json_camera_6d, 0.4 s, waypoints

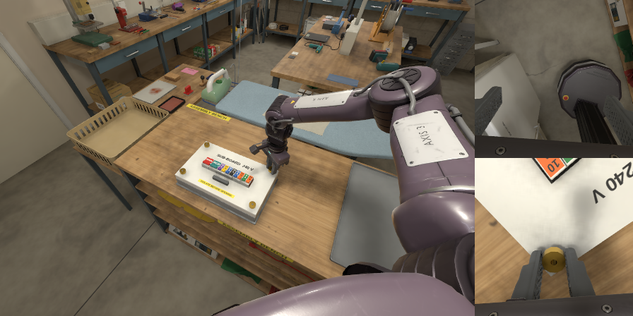R 135 42 808, 0 66 75, -46 -67 58, 23. L -512 200 324, 0 66 75, 84 -41 36, 110. Base. Head -21 49. Camera 1597, 0 -66 -75
{"right": {"position": [0.135, 0.042, 0.808], "rotation": [-0.886, 0.349, -0.304, -0.463, -0.669, 0.582], "gripper": 0.023}, "left": {"position": [-0.512, 0.200, 0.324], "rotation": [-0.547, -0.630, 0.551, 0.837, -0.412, 0.360], "gripper": 0.110}, "base": [0.000, 0.000, 0.000], "head": [-0.359, 0.850]}

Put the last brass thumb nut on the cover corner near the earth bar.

{"right": {"position": [0.134, 0.047, 0.816], "rotation": [-0.902, 0.320, -0.290, -0.432, -0.682, 0.590], "gripper": 0.000}, "left": {"position": [-0.512, 0.200, 0.324], "rotation": [-0.547, -0.631, 0.550, 0.837, -0.412, 0.360], "gripper": 0.110}, "base": [0.000, 0.000, 0.000], "head": [-0.359, 0.850]}
